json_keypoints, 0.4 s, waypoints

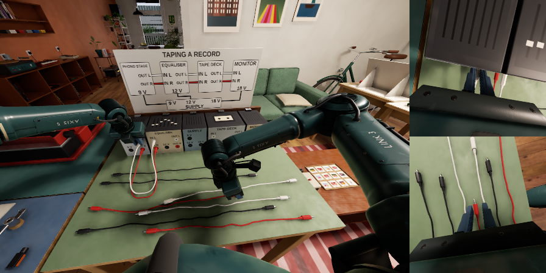R 333 -184 45, -5 -42 -90, -99 11 0, 21. L 619 165 91, 38 -4 -92, -11 -99 0, 11. Base. Camera 112 -19 479, 77 -17 -62, -22 -98 0
{"right": {"points": [339.6, -133.1, 153.5, 353.7, -186.2, 44.9, 313.0, -181.6, 45.1]}, "left": {"points": [573.7, 169.9, 202.2, 617.8, 149.2, 91.4, 621.1, 180.2, 91.3]}, "base": [0.0, 0.0, 0.000]}

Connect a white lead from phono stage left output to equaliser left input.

{"right": {"points": [340.5, -133.3, 153.1, 354.5, -186.2, 44.4, 313.7, -181.7, 44.7]}, "left": {"points": [547.8, 176.5, 229.6, 593.3, 150.6, 119.6, 597.6, 191.6, 119.5]}, "base": [-0.4, -0.1, 0.000]}
